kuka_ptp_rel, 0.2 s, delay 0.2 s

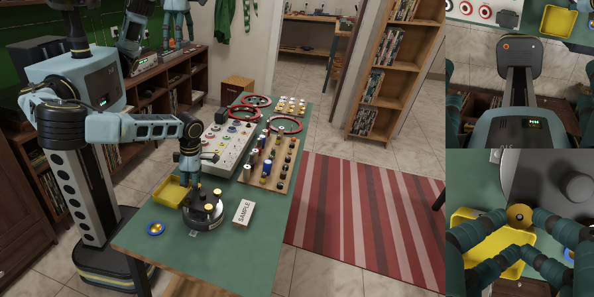R joints 106 43 -117 97 -81 73 -46, 494 -198 103, 0 0 -100, 11 -99 0, 18, tips 18 -17 130, 19 17 131, -19 6 127, -19 -5 127. L joints 154 -6 -128 47 -18 111 -46, 412 -1 510, 0 0 -100, 0 -100 0, 112, tips 19 66 131, 19 -66 131, -19 -66 131, -19 66 131. Torso joints 675. Base. Camera 703 -811 680, -14 82 -56, 98 19 3

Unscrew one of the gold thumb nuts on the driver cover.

R: PTP_REL {A1 -0.37, A2 0.24, A3 0.56, A4 0.02, A5 -0.27, A6 0.29, A7 -1.17}
R: GRIP(22.8)
R: SET_thumb({thumb_x 0.0, thumb_y -6.4, thumb_z 1.3})
R: SET_index({index_x 0.0, index_y 9.7, index_z 2.2})
R: SET_middle({middle_x 0.0, middle_y 6.4, middle_z 1.2})
R: SET_ring({ring_x 0.0, ring_y -6.4, ring_z 1.2})
L: PTP_REL {A1 -0.01, A2 -0.05, A3 0.00, A4 -0.06, A5 0.00, A6 0.02, A7 0.01}
